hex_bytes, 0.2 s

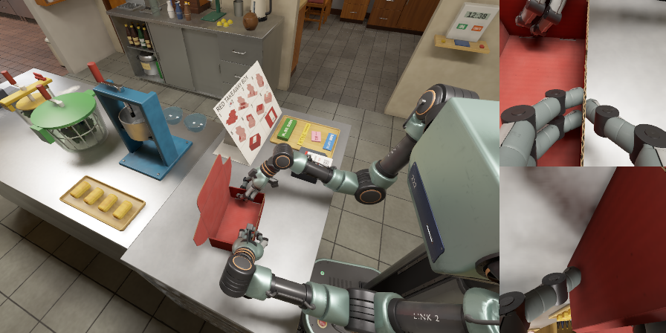R -41 761 504, -62 77 -14, 10 -10 -99, 2, tips 0 -9 143, 12 12 145, -12 7 144. L 7 738 332, 19 65 73, 97 0 -25, 0, tips 0 7 145, 12 -5 146, -12 -5 145. Base. Camera 796, -1 76 65, 100 1 0

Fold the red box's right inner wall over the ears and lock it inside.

8207FB81183A748752FFF8007FE8018007FB801800800800800800800800800800FFF800800800800800800800800800800800800
